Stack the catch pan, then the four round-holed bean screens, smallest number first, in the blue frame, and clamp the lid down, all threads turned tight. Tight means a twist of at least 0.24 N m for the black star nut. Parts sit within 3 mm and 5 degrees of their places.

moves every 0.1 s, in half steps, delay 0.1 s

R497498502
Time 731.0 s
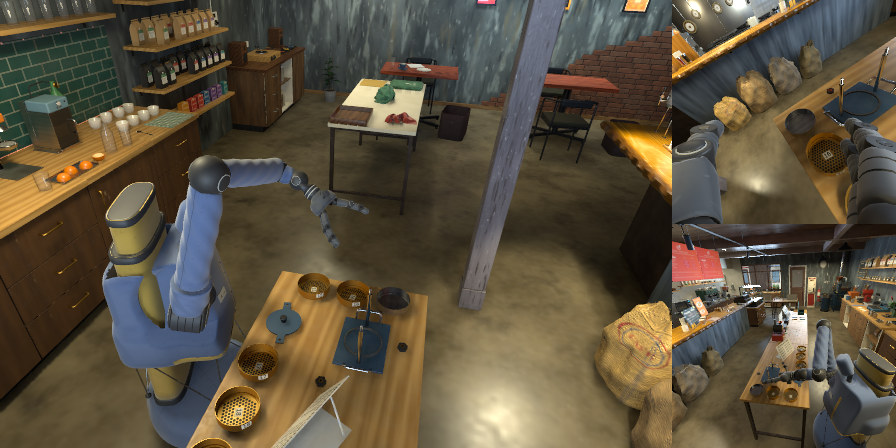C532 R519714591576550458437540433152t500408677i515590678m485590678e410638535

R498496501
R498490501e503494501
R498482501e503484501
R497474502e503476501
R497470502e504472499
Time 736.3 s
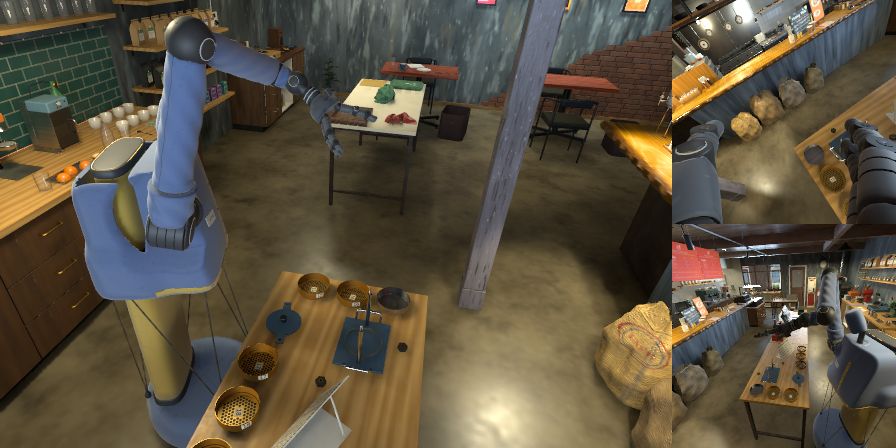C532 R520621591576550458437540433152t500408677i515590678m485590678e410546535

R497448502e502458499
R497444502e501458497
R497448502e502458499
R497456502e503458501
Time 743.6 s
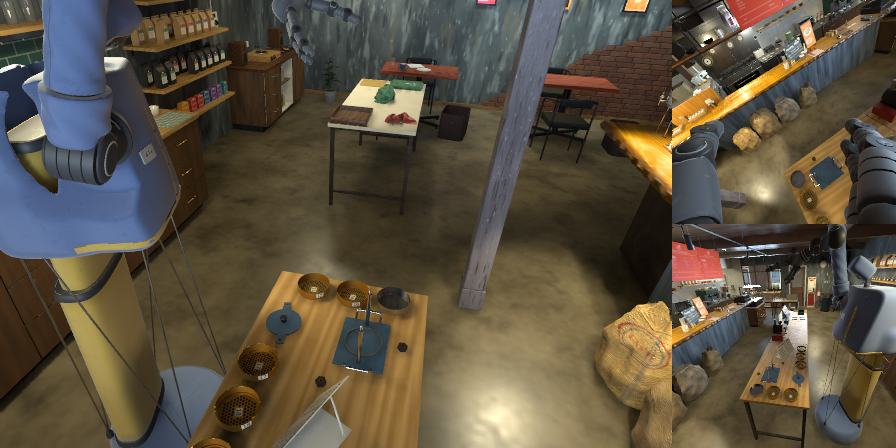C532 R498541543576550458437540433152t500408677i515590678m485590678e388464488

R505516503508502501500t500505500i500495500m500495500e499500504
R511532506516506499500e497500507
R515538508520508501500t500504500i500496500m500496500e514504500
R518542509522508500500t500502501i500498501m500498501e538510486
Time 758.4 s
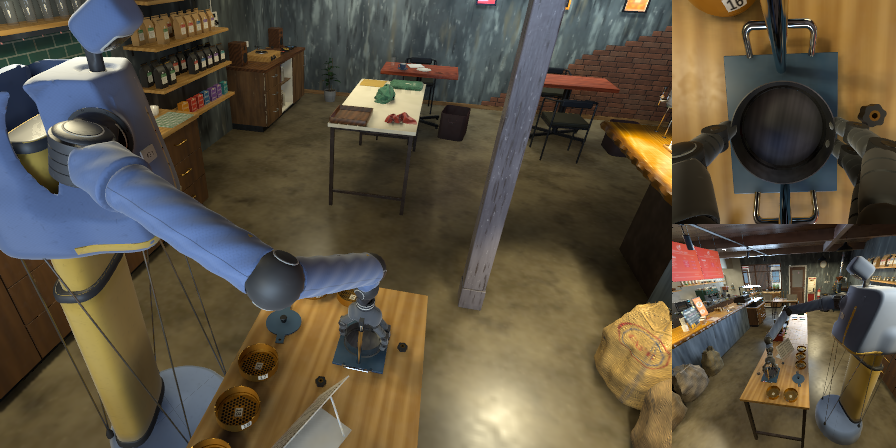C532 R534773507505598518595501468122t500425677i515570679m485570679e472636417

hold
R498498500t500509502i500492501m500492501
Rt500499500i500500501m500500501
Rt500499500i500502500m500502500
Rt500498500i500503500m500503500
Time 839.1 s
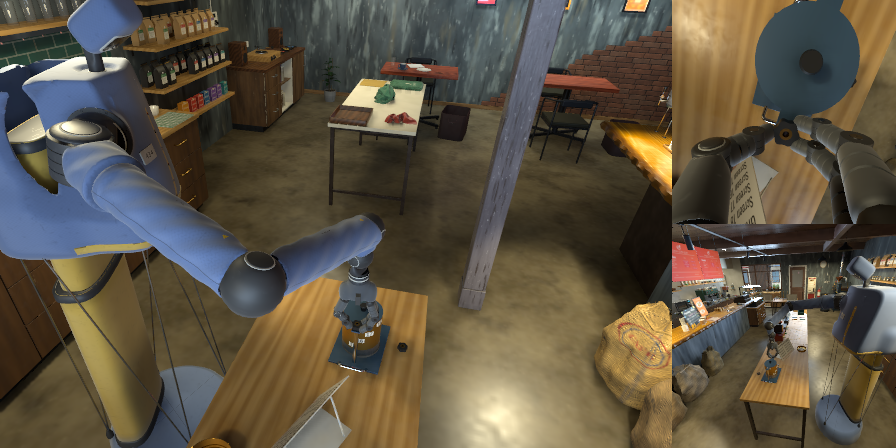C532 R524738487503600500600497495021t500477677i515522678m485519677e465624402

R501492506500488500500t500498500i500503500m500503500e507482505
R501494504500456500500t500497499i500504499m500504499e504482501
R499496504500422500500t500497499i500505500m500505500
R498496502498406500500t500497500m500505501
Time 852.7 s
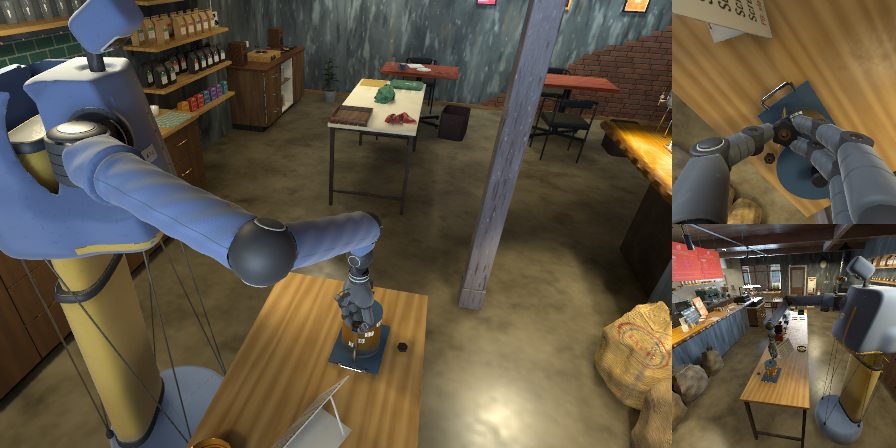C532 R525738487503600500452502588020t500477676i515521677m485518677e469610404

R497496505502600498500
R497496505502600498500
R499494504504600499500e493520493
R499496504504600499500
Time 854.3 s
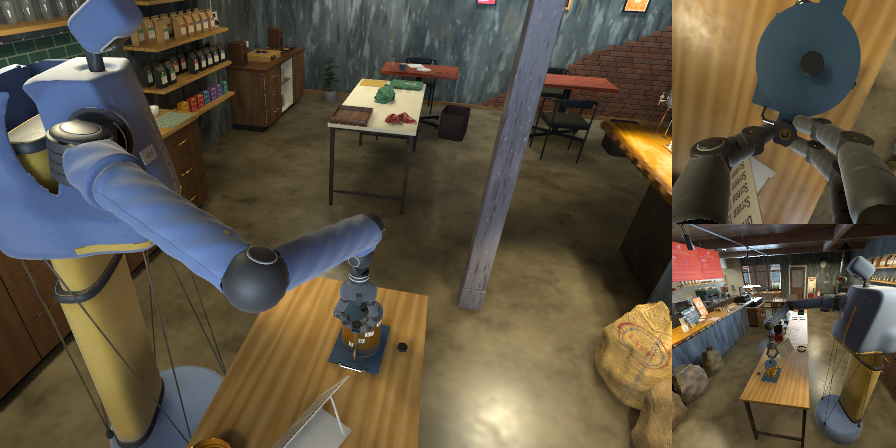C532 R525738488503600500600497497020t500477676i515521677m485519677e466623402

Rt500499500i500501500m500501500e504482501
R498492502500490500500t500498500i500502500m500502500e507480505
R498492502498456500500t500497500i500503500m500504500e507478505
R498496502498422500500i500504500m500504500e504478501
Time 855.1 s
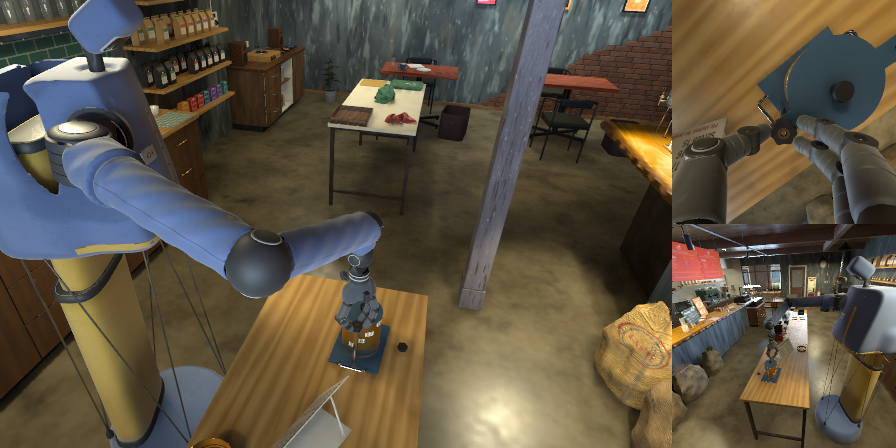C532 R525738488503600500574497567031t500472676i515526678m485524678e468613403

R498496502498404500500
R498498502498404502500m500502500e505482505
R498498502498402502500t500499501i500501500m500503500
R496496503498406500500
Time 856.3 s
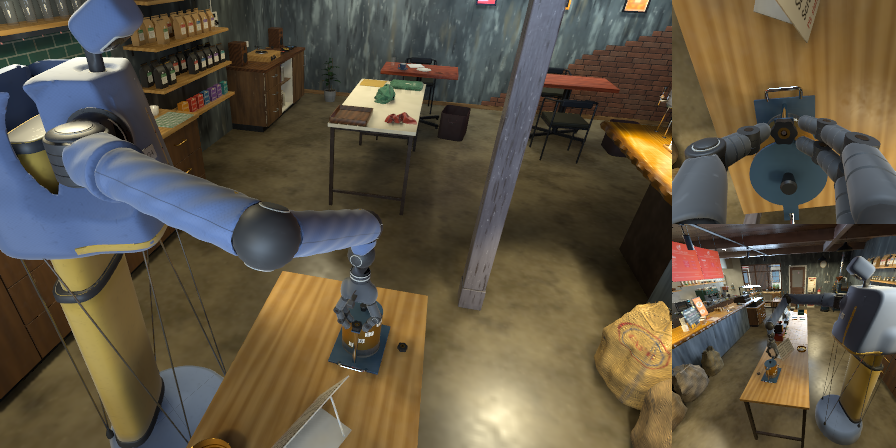C532 R525738488502600500406502534034t500471677i515528678m485528678e471602408

R498496500498400500500
R498498500498400500500e509472515
R496498503498398500500
R499496504498400500500
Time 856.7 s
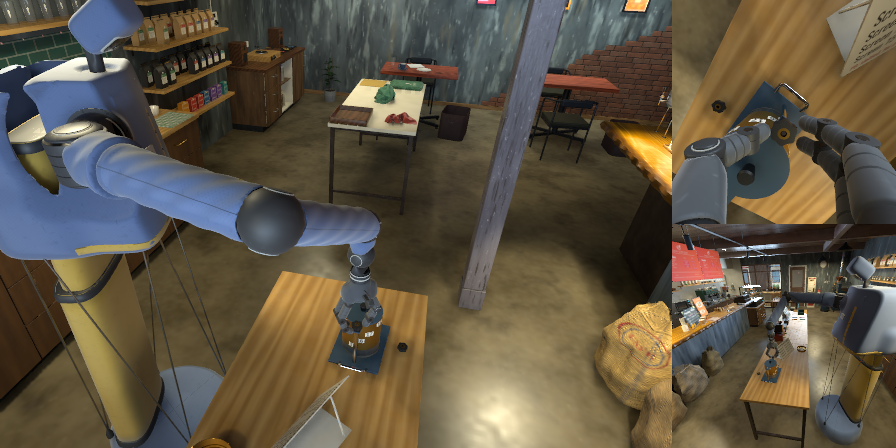C532 R525738488502600500412501452035t500470677i515528678m485528678e474594412

R498498502498400500500e509474519
R498494500498398500500
R496496501498398500500
R496496501498400500500e507474519
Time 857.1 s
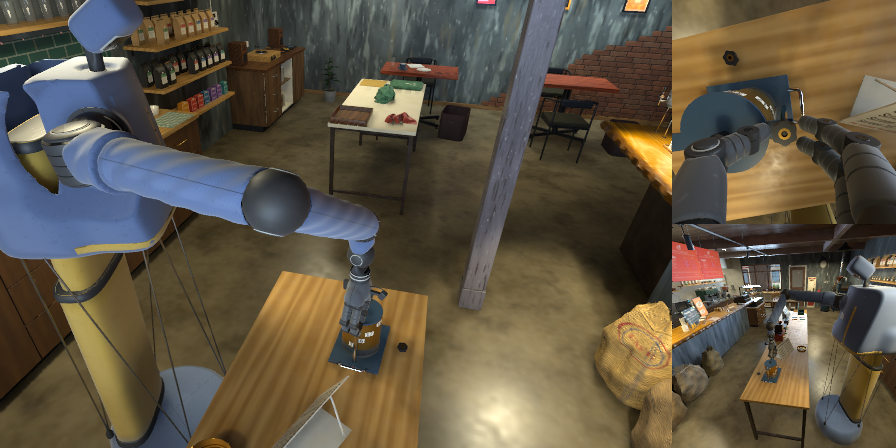C532 R525738488502600499460500408035t500470677i515528678m485528678e475589415

R498496502498400502500
R499496504498398500500e511470529
R496498503498400500500
R498496502498428500500
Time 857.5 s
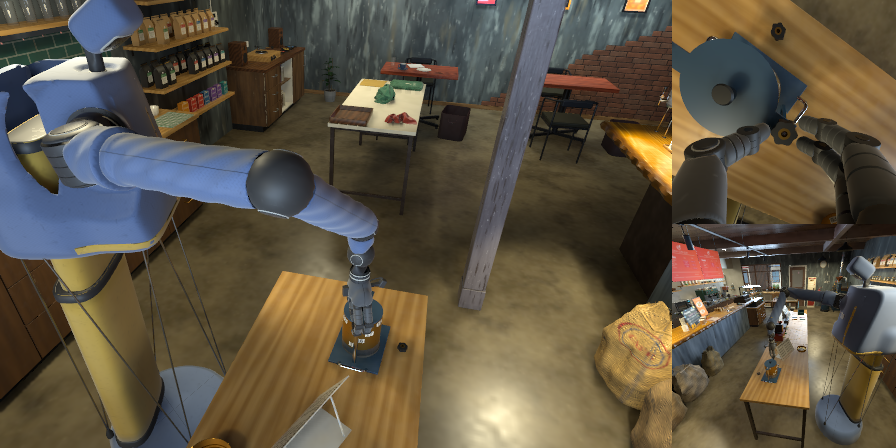C532 R525738488503600499542498409035t500470677i515528678m485528678e477580421

hold
R498496500500494500500
hold
hold
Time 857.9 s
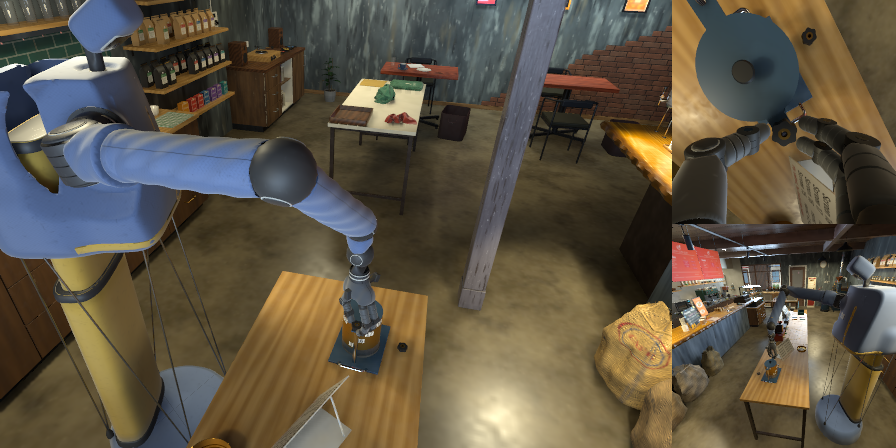C532 R525738488503600499562497422035t500470677i515528678m485528678e478579422

R496498501t500502500i500499500m500499500
R496498501500502500500t500505500i500496500m500496500e496518487
R496498503500504500500t500505500e495528481
R498498500500510500500t500505500i500496500m500496500e495530481
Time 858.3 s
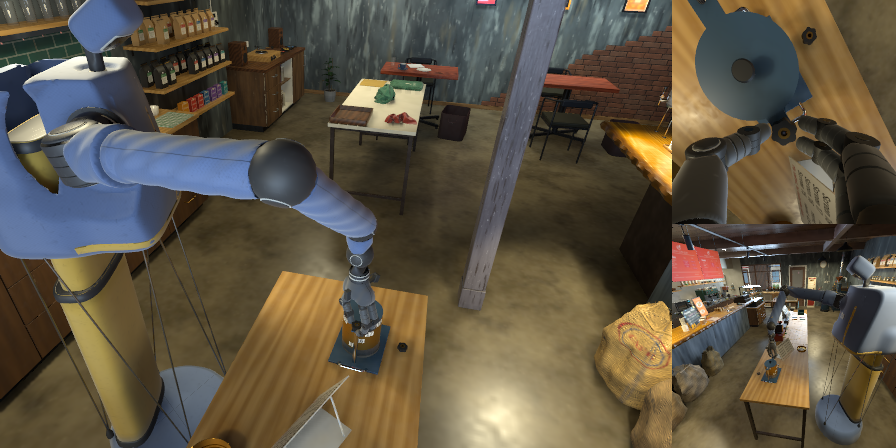C532 R525738488503600499562498421032t500472677i515527678m485527678e477580420

R498498502500544500500t500505500i500496500m500496500
R498498500502580498500t500501500i500496500m500496500
R498498502502598498500t500502499i500499500m500501500
R498498500502602498500t500508497i500496499m500497499
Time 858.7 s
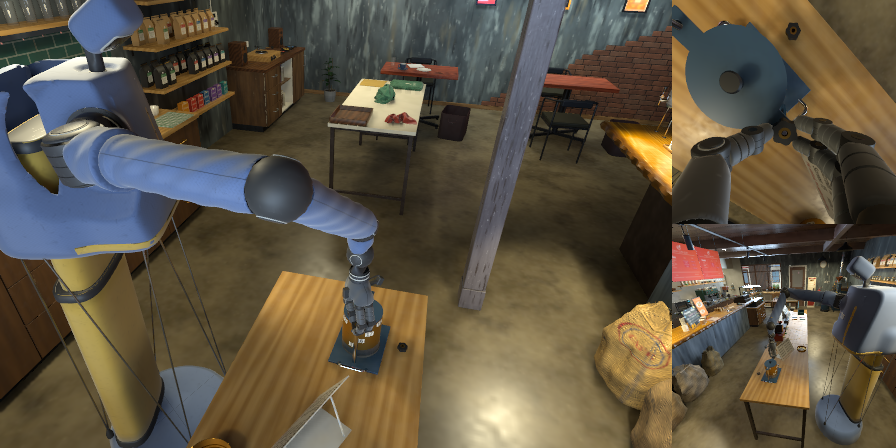C532 R525738488503600499534498406024t500475677i515522678m485522678e476586416

R498498500502602498500t500515494i500492497m500493497e493534483
R500498500502600498500t500519493i500489496m500489496
R498498500502602498500
R498496498502602498500t500518493i500489496m500492498e494532489
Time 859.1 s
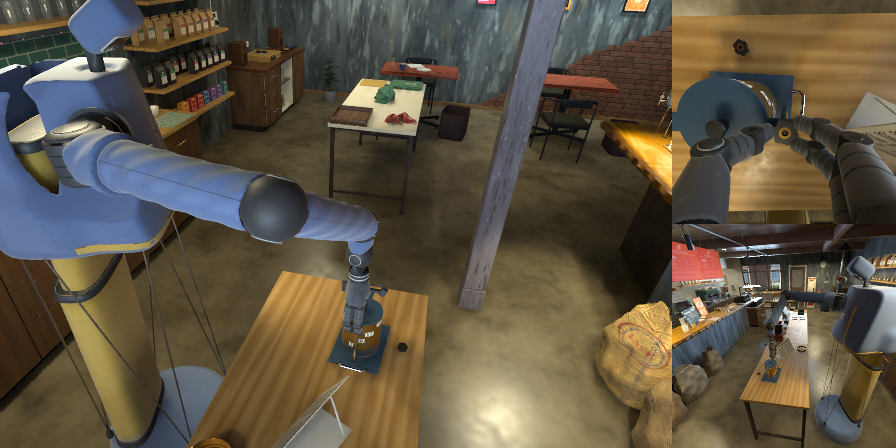C532 R525738488503600499461501408020t500477676i515521677m485518676e474593412

R498496498502602500500m500493498
R498496498502600500500
R496496499502600498500t500517494m500494498e494528489
R496496499500602498500
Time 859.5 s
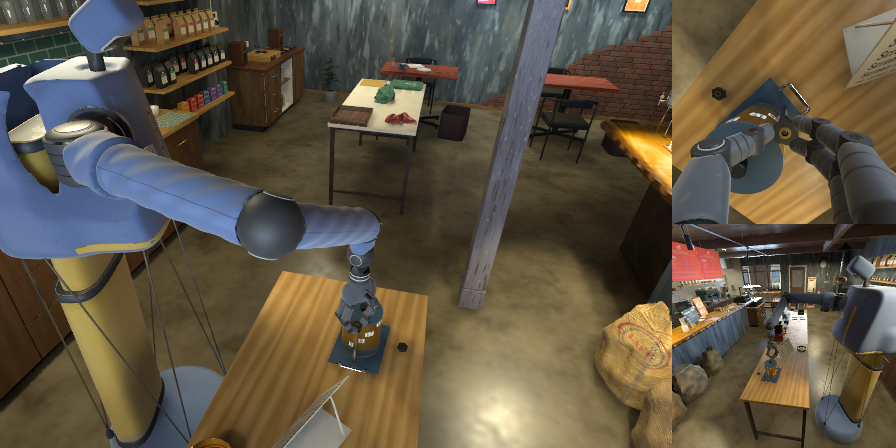C532 R525738488502600499408502460020t500477676i515521677m485518676e472599409

R496496499502602498500
R494496499502600498500t500516494i500491497
R494496499502600498500e495524493
R494496501502598500500m500495498e500508500
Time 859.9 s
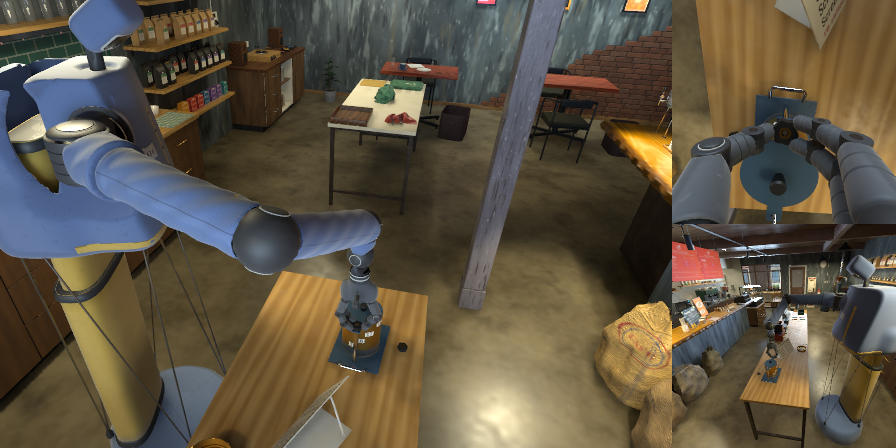C532 R525738488503600499406503534020t500476677i515520677m485518676e471605406

R494496501502594500500
R494496501500590500500t500515494
R492496501500592498500e495520495
R494496503502596498500e495520495
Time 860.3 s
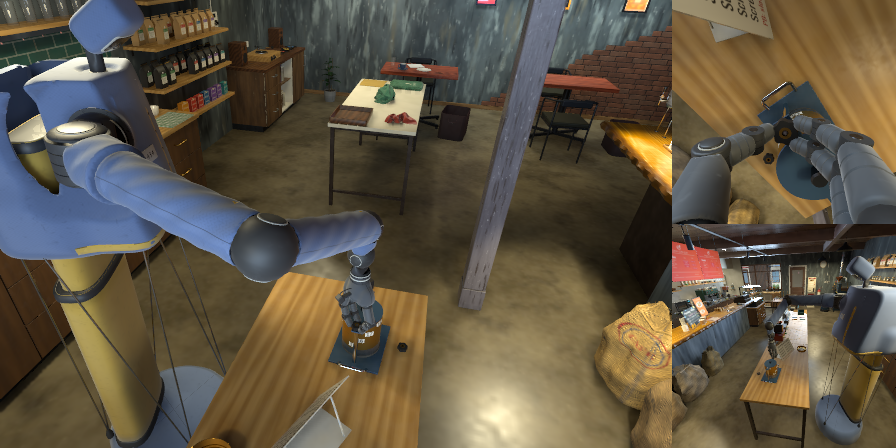C532 R525738487502600499450502587020t500477677i515521677m485518676e470608405

R494496503502596498500
R494496503502596500500
R495496505502596500500e495524497
R495496505502596498500
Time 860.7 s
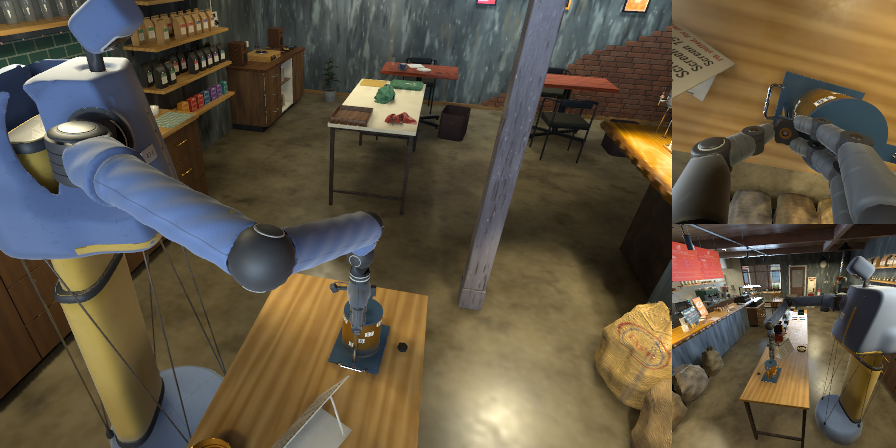C532 R525738487502600499519500598020t500477676i515521677m485518676e468613404

R495496505502596498500t500516494i500490497m500493498
R497496505502596498500e496522499
R497496507502596500500
R499496506502598500500
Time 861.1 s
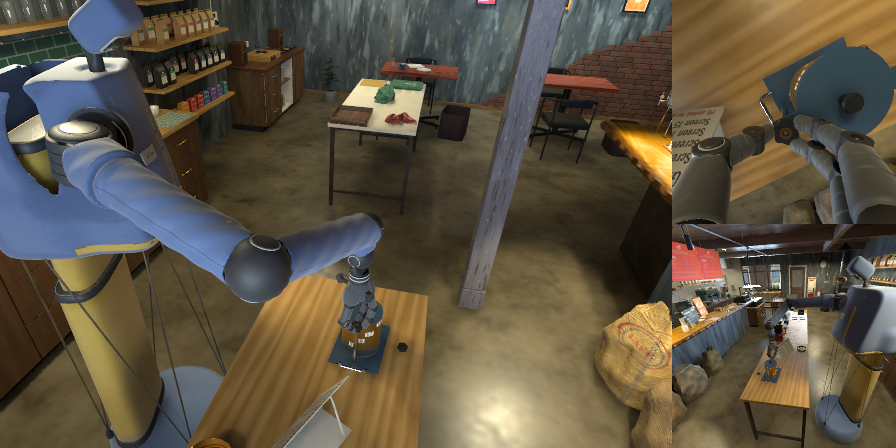C532 R525738487503600499579498561020t500478676i515521677m485519676e467617403

R499496506502596498500e498520502
R499496504500568498500
R501496504500530500500
Rt500514495
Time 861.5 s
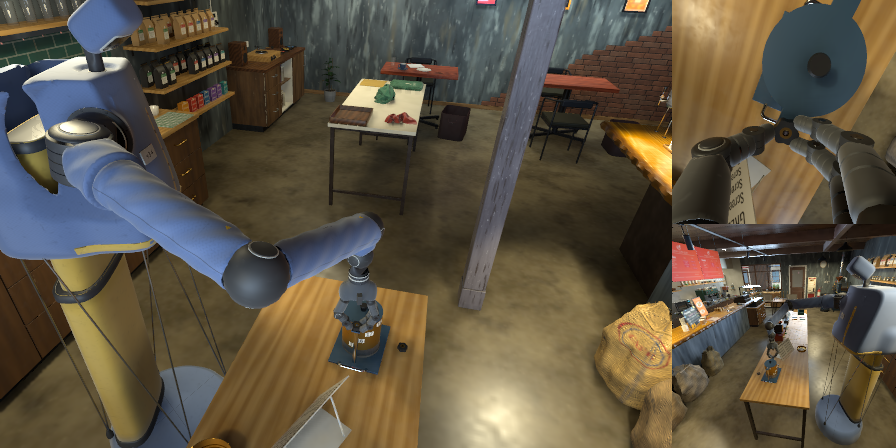C532 R524738487503600499600497501020t500477676i515521677m485519677e466621403

hold
Rt500513495i500491497m500494498
R501494504t500506498i500496499m500497499
R501492504500498498500t500499500i500501500m500501500e505488503
R501492504500496498500t500499500i500502500m500502500e507474503
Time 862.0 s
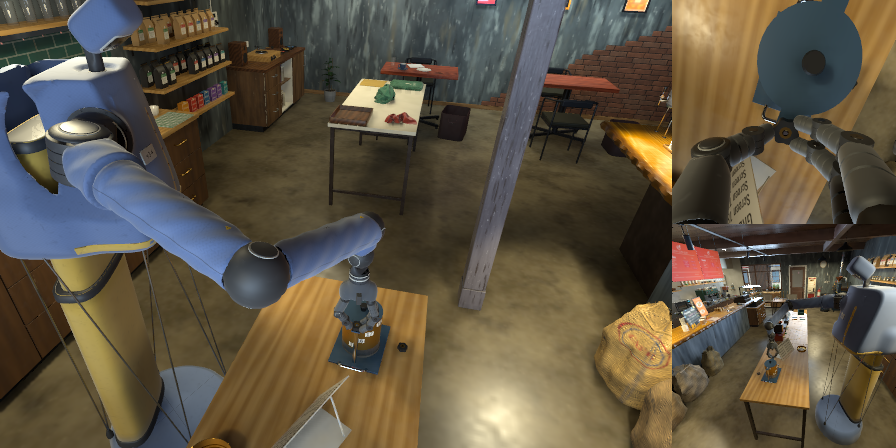C532 R524738487502600499600498498021t500476677i515521677m485518677e466621403

R499492504500494500500t500498500i500503500m500503500e507478505
R499494504500468500500t500498499i500504500m500504500e505482503
R499496504500430500500t500497499m500504500
R496496503498406502500e505480503
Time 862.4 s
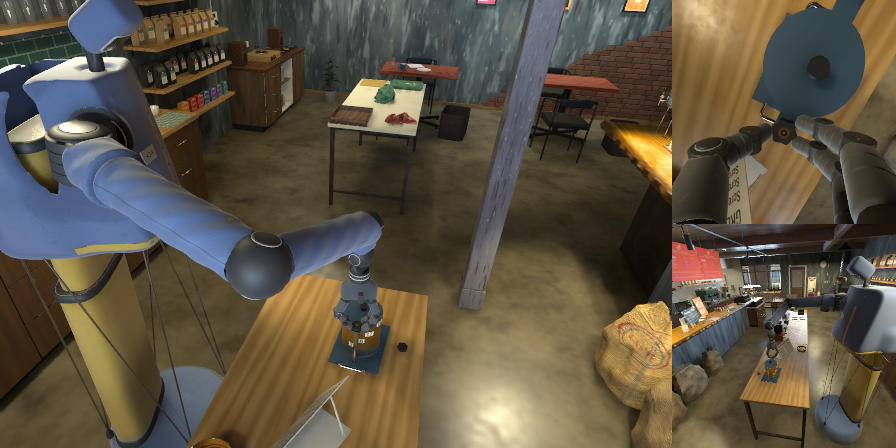C532 R525737488503600499599497516028t500473677i515525677m485522677e468616403

R496498501498400502500m500503500
R498496502498400500500i500501500e507478507
R498498500498402500500m500502501
R498496502498402502500i500501500m500502501
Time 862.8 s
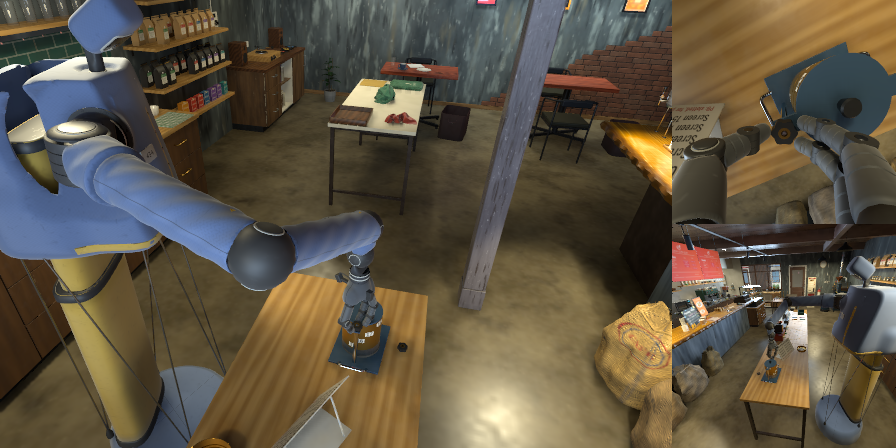C532 R525738488503600499563499578032t500471676i515526678m485525677e469612404

R496496501498400502500m500502501e508476509
R498496500498402502500t500499501i500501501
R498496502498406502500e503494504
R496498503498410502500m500501500
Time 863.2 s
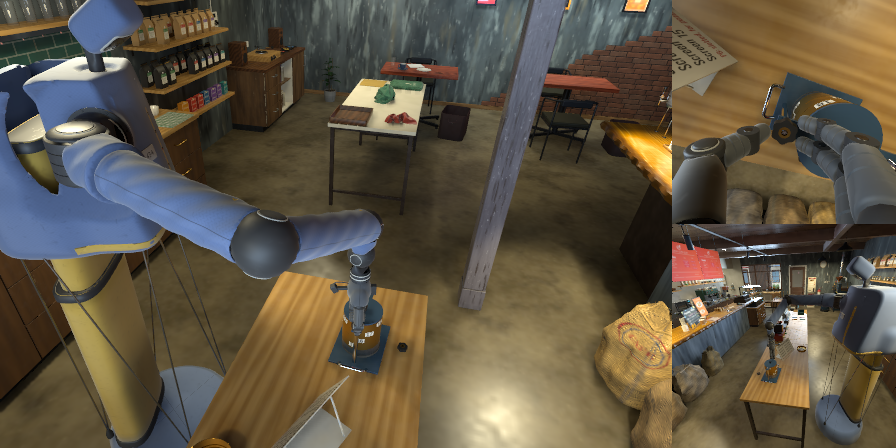C532 R525737487501600499486501599034t500470677i515528678m485527678e470606406

R498496502500410500500
R498494502500406500500
R496498503498416500500e511478514
R496498503498454500500
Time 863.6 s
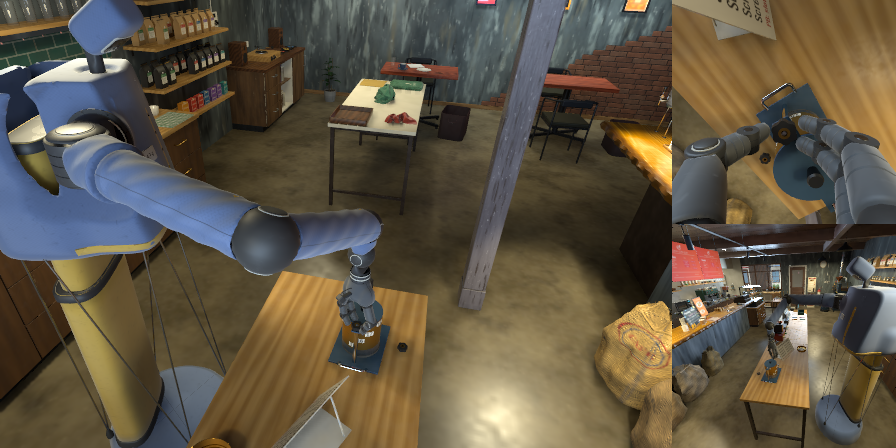C532 R525737487501600500433501574035t500470677i515528678m485528678e471604406

R498496502
R498498500500500500500
hold
Rt500508500i500494500m500494501
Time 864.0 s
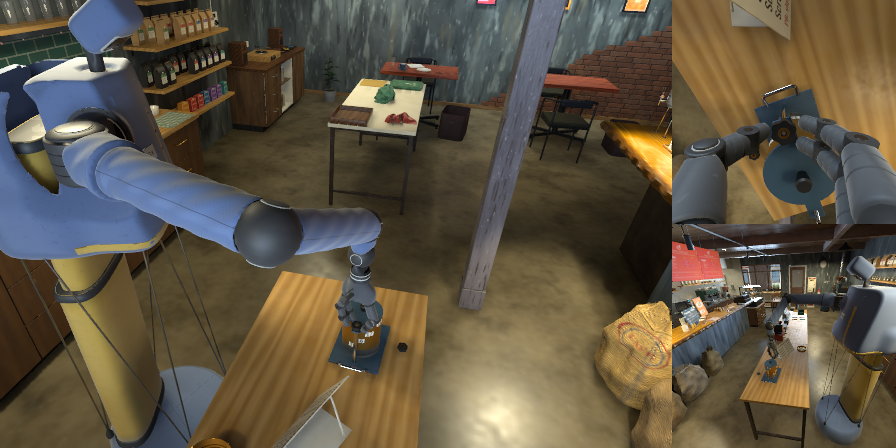C532 R525737487501600499424502565035t500470677i515528678m485528678e472602408

R500498502t500511500m500489501
R503500504t500506499i500494499m500490500
R501498504500502500500t500500499i500494499m500498499
R498498502500510500500t500508497i500494498m500494497
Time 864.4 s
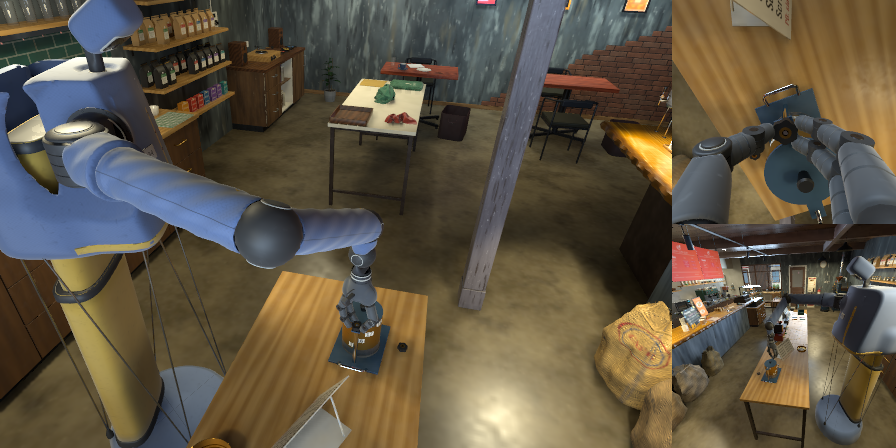C532 R525738488501600499425501566023t500476677i515523678m485521679e472602408

R500498502500522500500t500517495i500489497m500489496
R500496502500534500500t500524491i500484494m500484494
R498496502500544498500t500524490i500482493m500484494
R498496502500550498500t500522491m500485495
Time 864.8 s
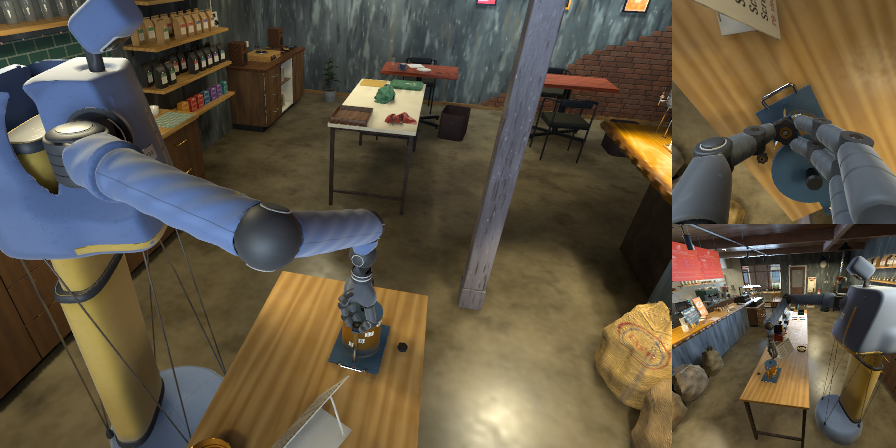C532 R525738487501600499442501581019t500479677i515522678m485519678e471604407

R498496502500552498500t500521491i500483494m500486495e497514496
R499496504500554498500t500520491m500487495
R499496504500554498500i500484494
R499496504502554498500t500520492m500488496
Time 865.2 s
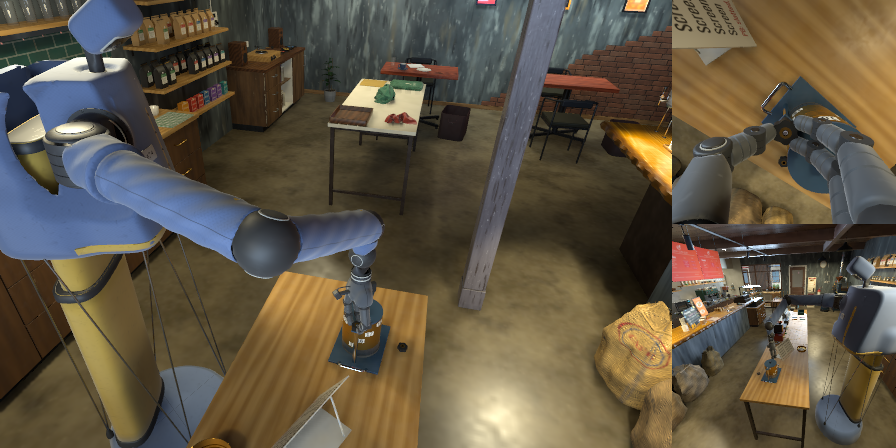C532 R525738487501600499477501597019t500479677i515522678m485518677e471607406

R499496504502554498500e498516498
R499496504500548500500t500519492m500489496
R499496504500534500500
R497496505500524500500m500493497
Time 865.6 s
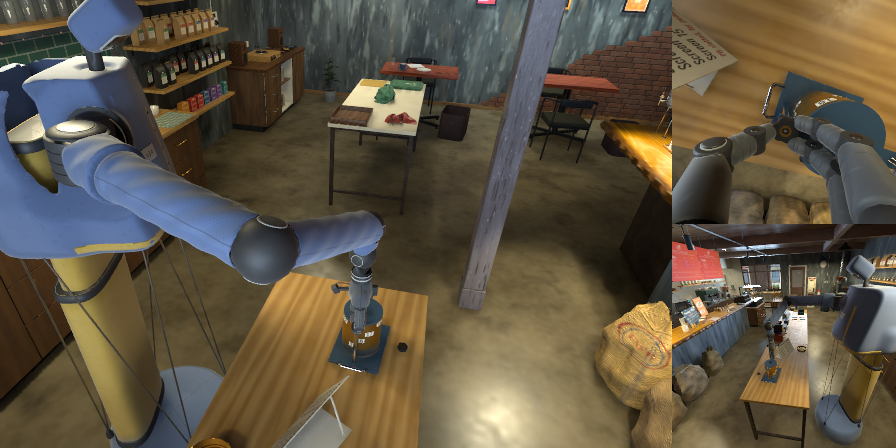C532 R526738487501600499507501600017t500478677i515522678m485516677e470609406

R495496505500520498500
R495496505500520498500
R495496505500518500500t500518492i500485495m500494498
R495496507500518500500
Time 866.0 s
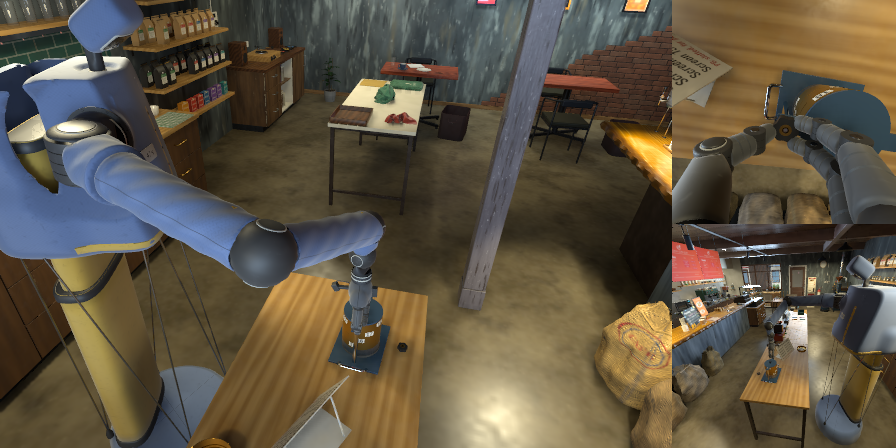C532 R526738487502600499521500598017t500478677i515522678m485516677e470610405

R496496503500496500500
R496496503
hold
hold
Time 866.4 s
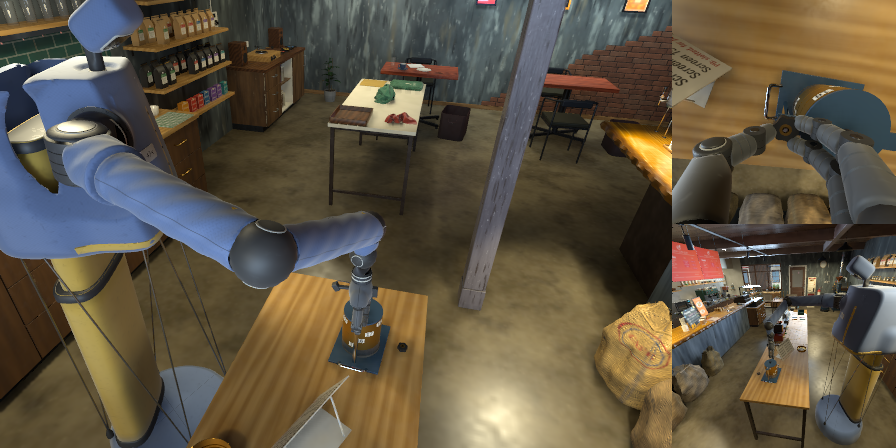C532 R526738487502600499520500598017t500479676i515522678m485515677e469611405

hold
R498496502500500500500t500519492i500484494
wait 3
Rt500515494i500488496m500496499
Rt500505499i500496499m500499500
Rt500499500i500501500m500501500
Rt500498500i500502500m500502500
Rt500497500i500503500m500503500
